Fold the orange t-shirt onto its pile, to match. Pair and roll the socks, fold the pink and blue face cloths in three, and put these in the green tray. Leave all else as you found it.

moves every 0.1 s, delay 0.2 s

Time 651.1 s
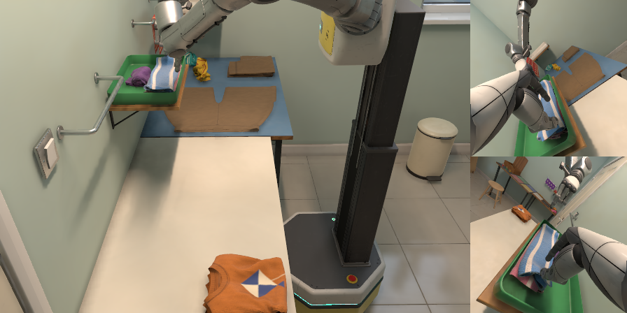C535 R440639628490598482501482402007t516534634i516569636m507547580r489543571e509557702 L459626567490598517501517401024t514477634i516421635m507453580r489457572e522544485

R502500500t500499500r500500501
R502503500m500500501r500500501
R501505500 L501499500
R501505500
R502505500
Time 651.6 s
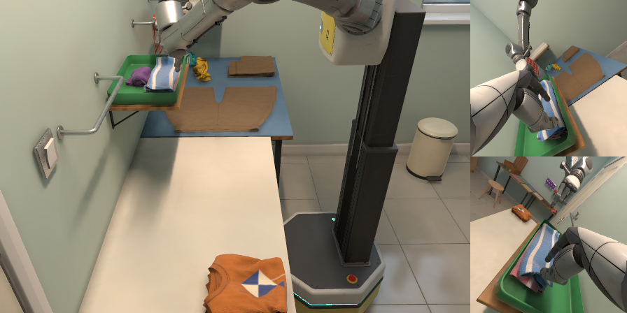C535 R440640627490598482501482402006t516535634i517566636m507547580r489543572e509557702 L459626567490598517501517401024t514477634i516421635m507453580r489457572e522544485

R502505500
R502505501500500501500
R502504501
R502504500
R502505500
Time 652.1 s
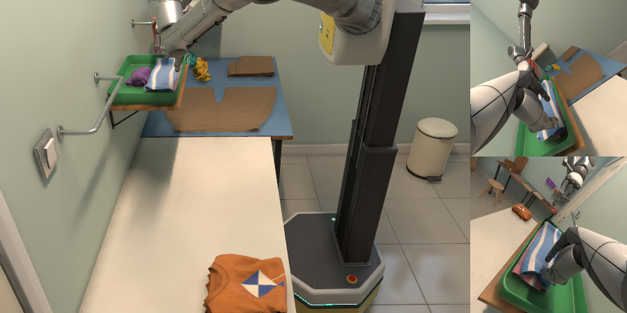C535 R440643628489598483501483402006t516534634i517566636m507547580r489543572e508559702 L459626567490598517501517401024t514477634i516421635m507453580r489457572e522544485

R502505500
R501505500
R501505500
R502505500
R502505500
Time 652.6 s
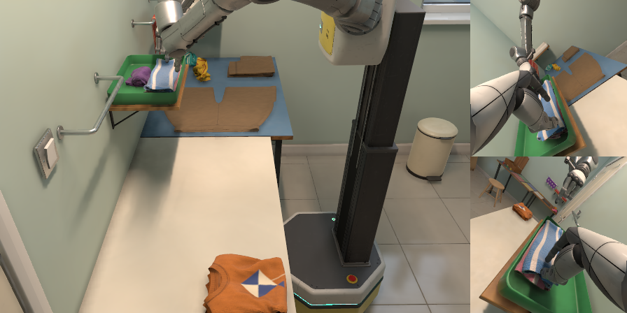C535 R440646627489598482501482402006t516534634i517566636m507547580r489543572e508561702 L459626567490598517501517401024t514477634i516421635m507453580r489457572e522544485

R502505501
R502505501
R501505500t500500501
R501506500
R502505500t500499501
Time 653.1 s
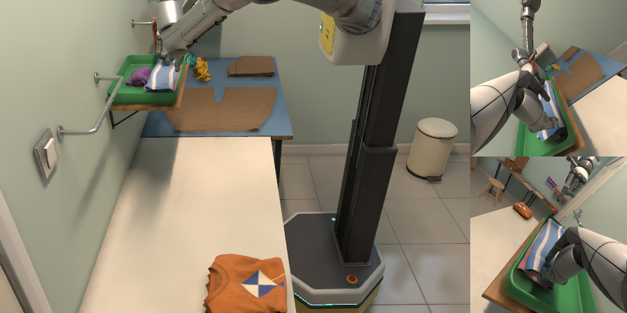C535 R440649627489598482501482402006t516535634i517566636m507547580r489543572e508563702 L459626567490598517501517401024t514477634i516421635m507453580r489457572e522544485

R501499500
R501498500i500501500
Rt500498500
hold
hold
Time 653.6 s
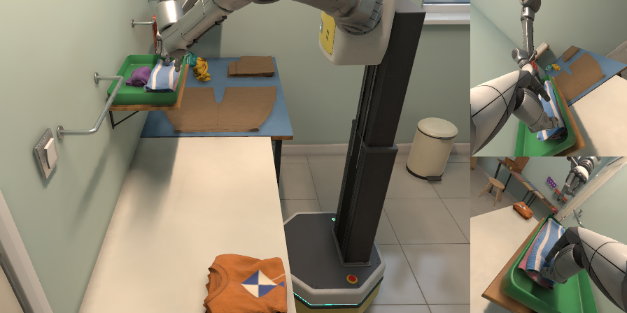C535 R440649627489598482501482402005t516535635i517567635m507547580r489543572e507564702 L459626567490598517501517401024t514477634i516421635m507453580r489457572e522544485

Rt500498500
hold
R502495501
R502488501501501500500
R503478501t500498501
R506469502500500500500t500497501i500501500
R516467508t500499500
R527470514t500501500
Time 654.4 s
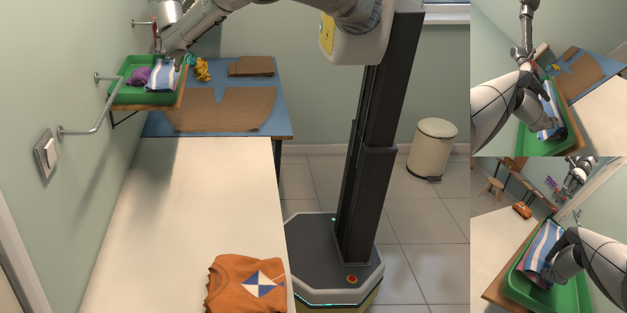C535 R440645628489598483500483401008t516533634i517567635m507547580r489543572e509560703 L459626567490598517501517401024t514477634i516421635m507453580r489457572e522544485

R534474519t500500499i499502500
R536475520
R526483514t500499500
R512492506i500501500
hold
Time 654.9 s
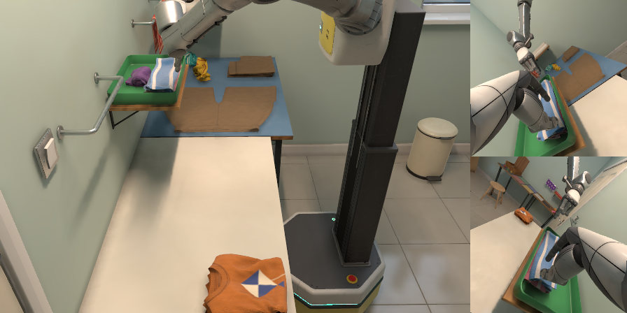C535 R453630635488598483500483401009t516532634i516569635m507547580r489543572e520548714 L459626567490598517501517402024t514477634i516421635m507453580r489457572e522544485

hold
hold
hold
R508498503t500498500i500502500 L508498498t499503500i500498500
R514498505t500499500 L513499496t499502500i500499500
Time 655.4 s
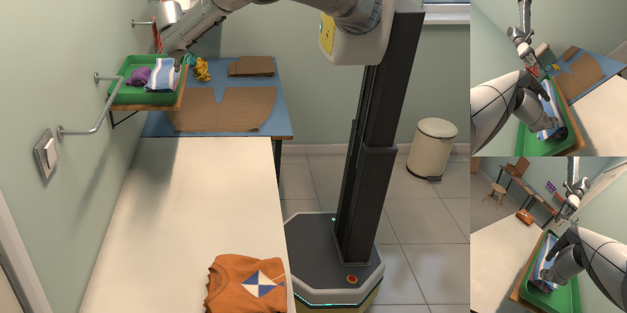C535 R456628636489598483500483401010t515532634i516569635m507547580r489543572e522546715 L458627567490598517501517401024t514477634i516421635m507453580r489457572e522544485

R517499506t499496500i499505500 L514500495t499505500i500496500
R516499506t500499500i500501500 L514500494t500501500i500499500
R515499506t500496500i500504500 L513501494t499504500i500496500
R514499506t500499500i500501500 L513501494t500501500i500499500
R514499506t499496500i499504500 L513501494t499504500i500496500
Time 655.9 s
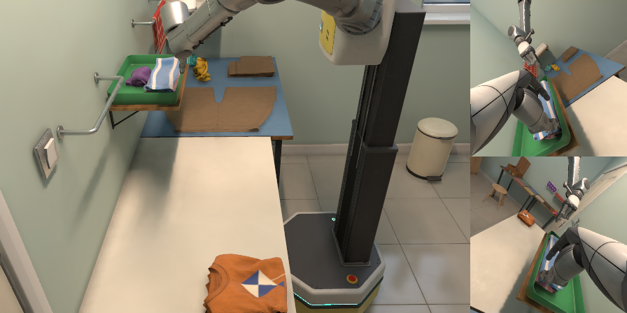C535 R462628638489598483500483401015t515529634i516572635m507547580r489543572e526545719 L464627565490598517501517401029t513481634i516418635m507453580r489457572e525543481

R515499506t500499500i500501500 L513500495t500501500i500499500
R516498506t500496500i500504500 L514500495t499504500i500496500
R516499506t500499500i500501500 L514500495t500501500i500499500
R516502506t500496500i500504500 L515502494t499504500i500496500
R516504505t500499500i500501500 L515504493t500501500i500499500
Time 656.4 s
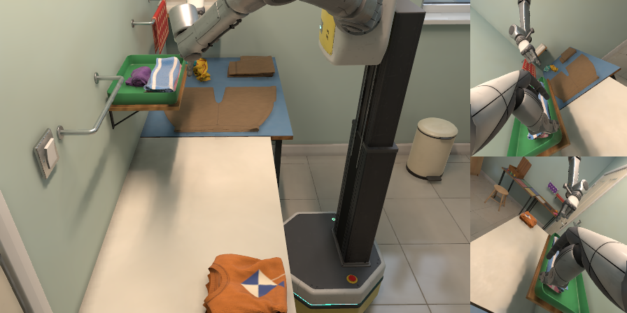C535 R469628641489598483500483401019t514526634i516575635m507547580r489543572e531544724 L470627562490598517501517401034t513484634i516415635m507453580r489457572e530543477

R515505505t500496500i500504500 L515505493t499504500i500496500
R515505505t500499500i500501500 L515505492t500502500i500498500
R515505505t500496500i500504500 L516506493t499505499i500495500
R516505504t500499500i500501500 L516505493t500502499i500498500
R516505505t500496500i500504500e506508508 L515505493t499505500i500495500
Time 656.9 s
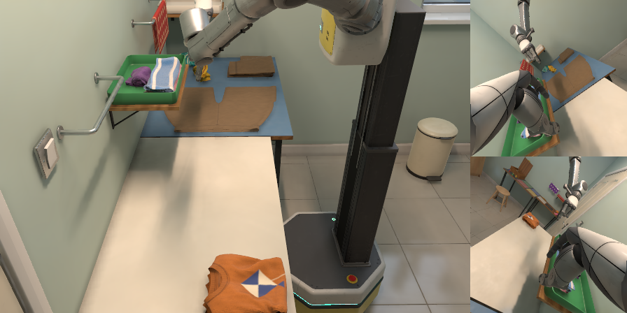C535 R476630644489598483500483401026t514522634i516580635m507547580r489543572e536545728 L477630558489598517501517401040t512488634i516410635m507453580r489457572e535543472

R515505505t500499500i500501500e506508508 L515505493t500502500i500498500
R515505505t500496500i500504500e505505506 L515506493t499504500i500495500e508510490
R514505505t499494500i500506500e505503504 L515505494t499506500i500494500e508512489
R510503503t499490500i500509500 L510503495t498509500i500491500
Rt498489500i500510500 L504500498t498511500i500490500
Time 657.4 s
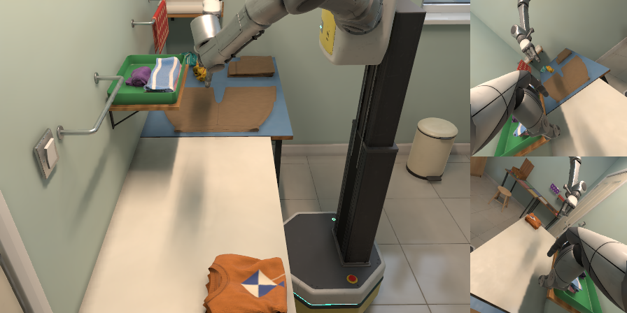C535 R484633647489598483500483401030t513519634i516583635m507547580r489543572e541547733 L484633555489598517501517401048t511493634i516405635m507453580r489457572e540546467

Rt498489500i500511500 Lt498511499i500490499
Rt498489500i500511500 Lt499508499i501492499
Rt498489499i500511500
Rt498489499i500510499 L502499500500500501500
R501499499t499490499i500509499
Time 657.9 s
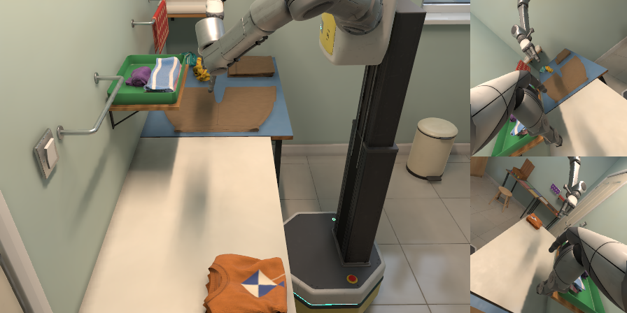C535 R486634647489598483500483401054t511503634i516599636m507547580r489543572e542547734 L487634553490598517501517401071t509508633i516390635m507453580r489457572e541547465

hold
hold
hold
hold
R501500500
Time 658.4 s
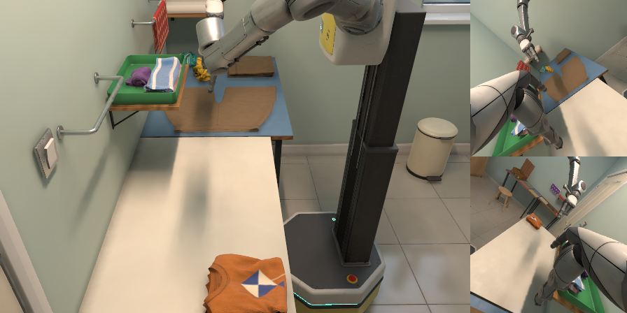C535 R486634647489598483500483401074t509490633i516612634m507547580r489543572e542547734 L487634553489598517501517401074t509510633i517388634m507453580r489457572e542548465

hold
hold
L501499500
hold
hold
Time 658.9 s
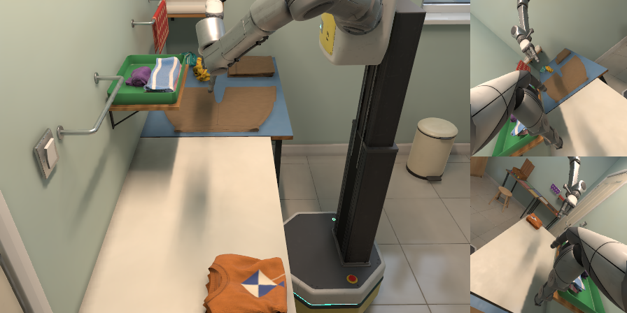C535 R486634647489598483500483401074t509490633i516612634m507547580r489543572e542548734 L487634553489598517501517401074t509510633i517388634m507453580r489457572e542548465

hold
hold
hold
hold
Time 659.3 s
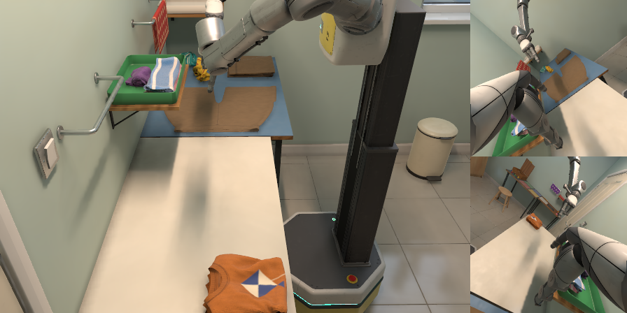C535 R486634647489598483500483401074t509490633i516612634m507547580r489543572e542548734 L487634553489598517501517401074t509510633i517388634m507453580r489457572e542548465

hold
hold
hold
hold
hold
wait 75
done
